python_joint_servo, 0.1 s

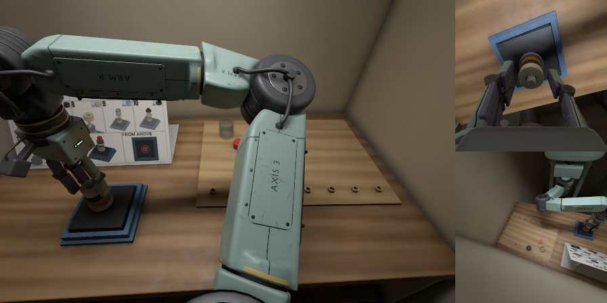R joints 22 111 -70 114 -62 98 -63, 526 261 112, 0 0 -100, -33 -94 0, 52. Torso joints 589. Base. Head -3 43. Camera 238 -4 463, 72 -4 -69, -5 -100 0
arm.servo_j([0.386, 1.942, -1.218, 1.996, -1.085, 1.714, -1.095])
arm.gripper.move(0.052)
torso.move(0.589)
base.move(0.000, 0.000, 0.000)
head.move(-0.050, 0.759)

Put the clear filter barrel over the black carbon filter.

arm.gripper.move(0.058)
